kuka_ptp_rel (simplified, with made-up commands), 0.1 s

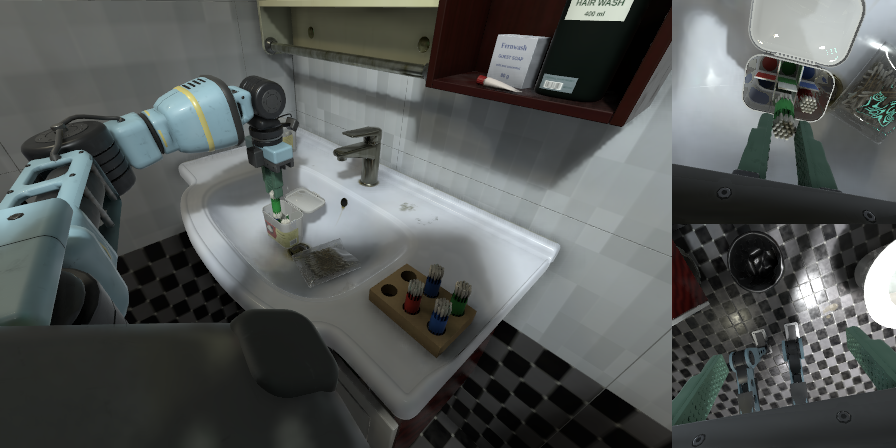R joints 141 39 -83 121 110 -98 84, 408 -142 958, 0 0 -100, 0 -100 0, 110. L joints 125 94 -84 83 87 -96 3, 383 681 859, 0 3 -100, 25 -97 -3, 22. Torso joints 295. Base. Head 59 36. Camera 193 75 1211, 41 69 -59, 86 -51 0

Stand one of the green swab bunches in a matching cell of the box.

L: PTP_REL {A1 -1.16, A2 0.18, A3 -0.90, A4 0.17, A5 0.34, A6 2.03, A7 0.07}
L: GRIP(19.7)
